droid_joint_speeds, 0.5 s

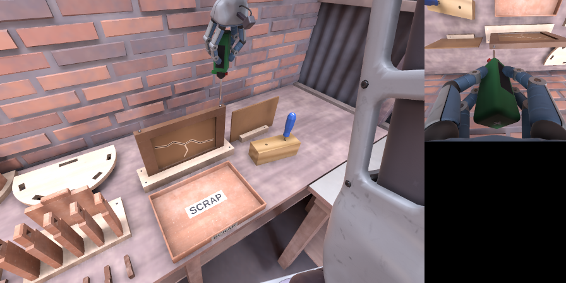R joints 0 15 87 7 64 -111, 865 22 400, 25 10 -96, -32 95 2, 24, tips 19 -19 146, 18 20 146, -18 17 146, -18 -17 145. Torso joints 422. Base. Head -12 41. Camera 289 173 581, 74 -16 -66, -21 -98 0

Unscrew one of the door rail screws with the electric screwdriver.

[0.00, -0.03, 0.07, 0.00, -0.04, 0.00, 0.93, 0.000, 0.000, 0.000, 0.000, 0.000, 0.000, 0.000, 0.000, 0.000, 0.000, 0.000, 0.000, 0.000, 0.000, 0.000, 0.000, 0.00, 0.00]
